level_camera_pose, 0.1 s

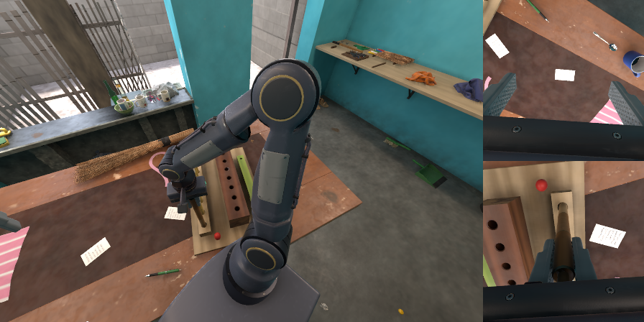R -166 569 282, -1 100 0, -97 -1 -26, 19. L -449 313 68, 0 100 0, -66 0 -76, 110. Base. Head -49 50. Camera 831, 0 77 64, 100 0 0
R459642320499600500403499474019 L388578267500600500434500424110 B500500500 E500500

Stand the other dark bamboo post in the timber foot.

R459638320499600500403499474000
